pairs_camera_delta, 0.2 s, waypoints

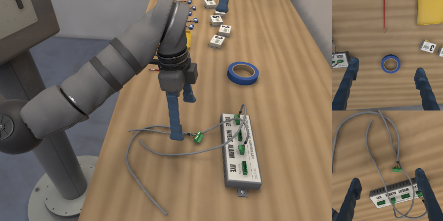R 44 13 640, 17 72 67, 28 -69 67, 120. L 180 -333 745, -1 69 72, 34 -68 65, 124. Camera 1443, 1 -69 -72

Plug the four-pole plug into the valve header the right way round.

done
